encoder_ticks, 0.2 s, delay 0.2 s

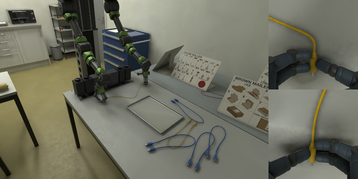R joints 2 34 38 -15 -103 -19, 600 -270 719, 12 -3 -99, 94 33 11, 5, tips 0 -13 126, 12 10 130, -12 9 130. L joints -3 35 37 -22 -97 -34, 614 233 720, 13 -2 -99, -76 64 -11, 5, tips 0 12 127, 12 -11 130, -12 -11 130. Torso joints 636. Base. Camera 1566 -771 1479, -64 57 -51, 66 75 3
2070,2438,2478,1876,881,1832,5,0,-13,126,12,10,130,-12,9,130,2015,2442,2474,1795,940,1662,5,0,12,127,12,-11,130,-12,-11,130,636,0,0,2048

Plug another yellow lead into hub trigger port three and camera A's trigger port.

2070,2434,2493,1878,863,1832,0,0,-10,126,12,7,128,-12,6,129,2015,2438,2492,1794,921,1654,0,0,9,126,12,-8,128,-12,-7,128,636,0,0,2048
